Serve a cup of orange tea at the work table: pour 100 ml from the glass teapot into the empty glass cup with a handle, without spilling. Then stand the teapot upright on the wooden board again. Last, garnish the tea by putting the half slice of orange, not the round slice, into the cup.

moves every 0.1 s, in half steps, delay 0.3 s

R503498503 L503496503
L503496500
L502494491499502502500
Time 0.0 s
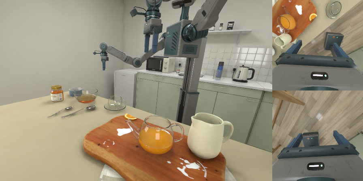C516 R424548577500600500481500598110e506527594 L519502408500600500480500598110e601407405

L501490477497504503500
L500486459495506506500
L501484439495506509500
R502496501 L504482420494508511500
L509482401491510511500
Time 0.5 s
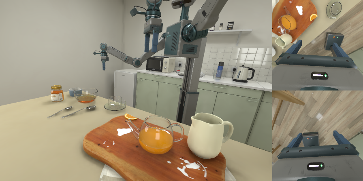C516 R424548577500600500481500598110e506527594 L519502406499600500482500598110e602408405

L516486389488510511500
L523494381488510508500
L529504376489510507500
L536518374491508505500
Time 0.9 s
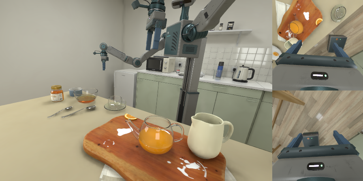C516 R424548577500600500481500598110e506527594 L519499392493600496486503599110e610417399

L543532379490508502500
L548548389493506499500
L549562403497506495500
L548576420501506493500e497618497
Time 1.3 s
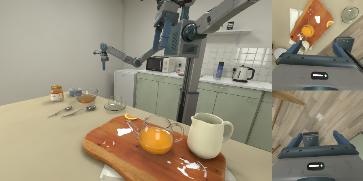C516 R424548577500600500481500598110e506527594 L524500370488599491492508599110e620437393

L545582439503506490500
L540588458505506488500
L533586473506508487500
L524582486507508488500
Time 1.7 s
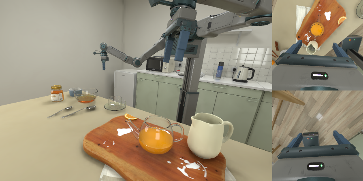C516 R424548577500600500481500598110e506527594 L532511351489599490497510599110e623460390

L515572497509508489500
L512560505508506491500
L508544506505506494500
L506526508504504495500
